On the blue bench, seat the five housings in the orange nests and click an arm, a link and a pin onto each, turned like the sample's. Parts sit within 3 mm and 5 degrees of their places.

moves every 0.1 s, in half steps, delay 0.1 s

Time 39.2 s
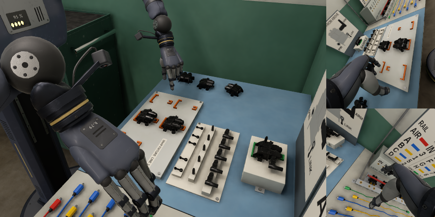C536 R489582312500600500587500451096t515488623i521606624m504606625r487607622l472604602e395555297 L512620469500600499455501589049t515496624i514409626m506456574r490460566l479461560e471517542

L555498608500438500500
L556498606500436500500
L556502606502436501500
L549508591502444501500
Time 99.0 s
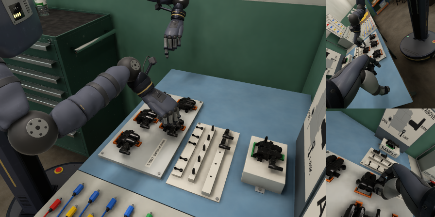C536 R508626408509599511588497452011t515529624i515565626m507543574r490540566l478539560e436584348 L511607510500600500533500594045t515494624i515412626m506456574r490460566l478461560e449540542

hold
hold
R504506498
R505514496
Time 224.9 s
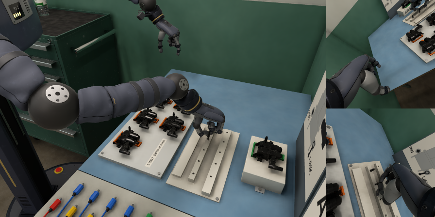C536 R541627396508598484597496525000t518536606i519554608m507544565r490541558l479541552e452566346 L511607510501600500408501540045t515494624i515413625m506456574r490460566l478461560e427528562

R464464570l500500499
R457484589e509508530
R455496591500500500500r500501499e509512537
R453500591e507516543
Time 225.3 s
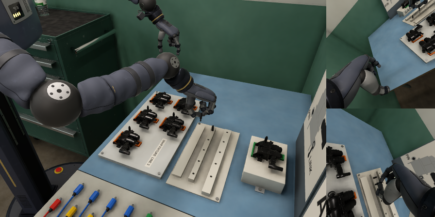C536 R532621413508598484597496525000t518537606i519554609m507545563r490542557l478541551e454567352 L511607511501600500408501540045t515494624i515413625m506456574r490460566l478461560e427528562

R453500591e505516549
R453500591500500500500e506516555
R453500591e504516558
R453502591e502514562
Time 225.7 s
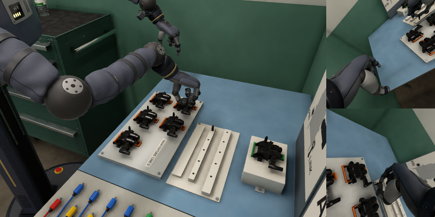C536 R523621430509598484597496525000t518537606i519554609m507545563r490543556l478541551e455571363 L511607510501600500408501540045t515494624i515413625m506456574r490460566l478461560e427528562

R455500591e501512566
R454500589e499510569
R454500589e498508571
R454506589499500497500e493508575
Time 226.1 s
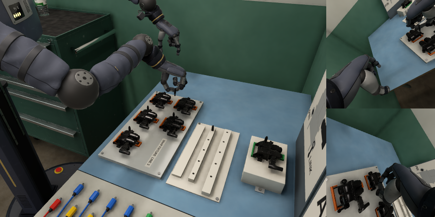C536 R512621452509598484597496525000t518537606i519554609m507545563r490543556l478541551e455573378 L511607510501600500408501540045t515494624i515413625m506456574r490460566l478461560e427528562

R454516585e495502572
R468530561e500492550
R484540530e503490528
R496530509e502494511
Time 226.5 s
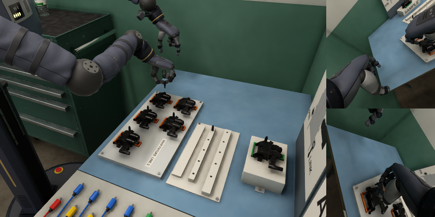C536 R505627466510598483597495524000t518537606i519554609m507545563r490543556l478541551e455572389 L511607511501600500408501540045t515494624i515413625m506456574r490460566l478461560e427528562

R499510502
hold
hold
R496500492502500501500
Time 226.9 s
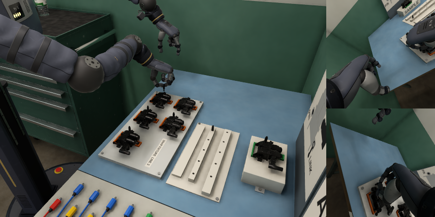C536 R505628466510598484597495525000t518537606i519554609m507545563r490543556l478541551e455572389 L511607510501600500408501540045t515494624i515413625m506456574r490460566l478461560e427528562

R492502487503500499500
R491502484503500499500
R493502486
R496502492
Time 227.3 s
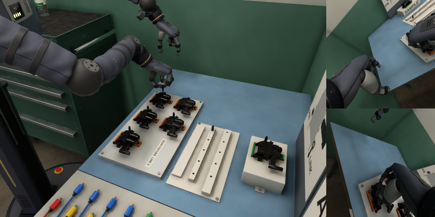C536 R504628463510598485597494524000t518537606i519554609m507545563r490543556l478541551e454573386 L511607510501600500408501540045t515494624i515413625m506456574r490460566l478461560e427528562

R497504498
hold
R501504498
R501504498
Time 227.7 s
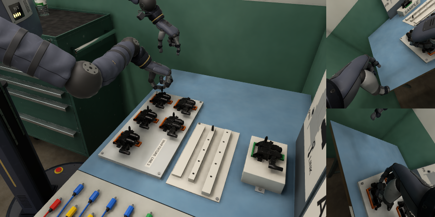C536 R503629463510598485597494524000t518537606i519554609m507545563r490543556l478541551e454574385 L511607511501600500408501540045t515494624i515413625m506456574r490460566l478461560e427528562

R500504500
R499506502
R500506500
hold
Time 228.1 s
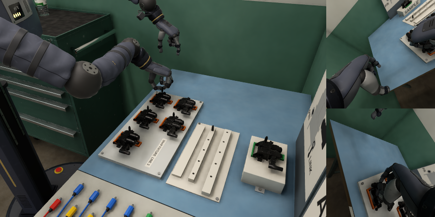C536 R503630463510598485597494525000t518537606i519554609m507545563r490543556l478541551e454574386 L511607511501600500408501540045t515494624i515413625m506456574r490460566l478461560e427528562

R498504499
hold
hold
R500508500
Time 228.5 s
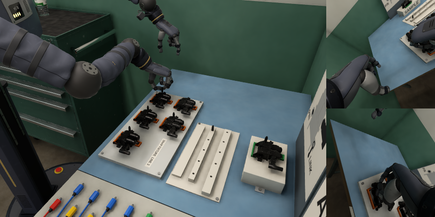C536 R503630463510598485597494525000t518537606i519554609m507545563r490543556l478541551e454574385 L511607510501600500408501540045t515494624i515413625m506456574r490460566l478461560e427528562

R500512500
R498516499
R498516499
R498520499500500500500
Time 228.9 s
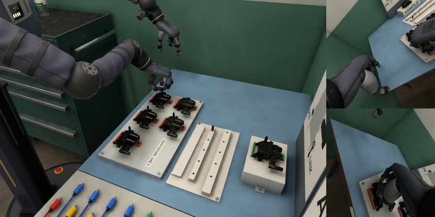C536 R503631463510598485597494525000t517537606i519554609m507545563r490543556l478541551e453574386 L510607510501600500408501540045t515494624i515413625m506456574r490460566l478461560e427528562

R500522500
R499522497
R498518499
R498520499
